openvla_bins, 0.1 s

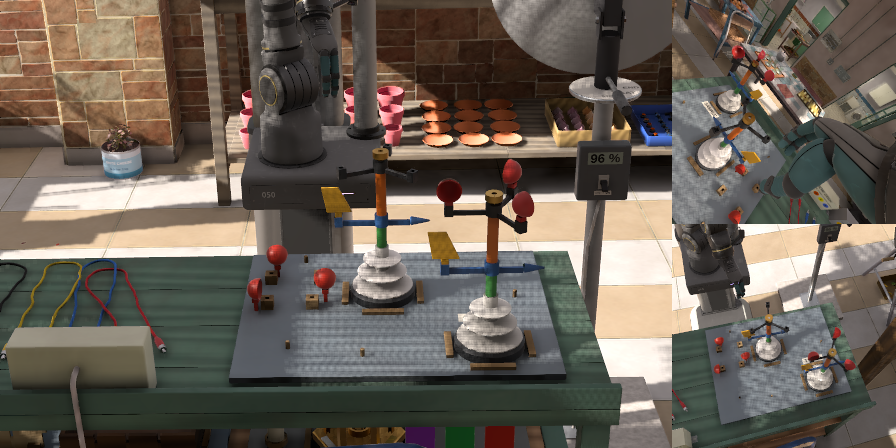R -13 -241 1938, 4 89 45, 14 44 -89, 46, tips 12 10 105, 18 69 106, 3 67 106. Base. Camera 1891, -3 -89 -45

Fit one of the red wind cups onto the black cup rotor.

125 140 120 128 119 122 163 128 128 128 128 128 128 128 128 128 128 128 128
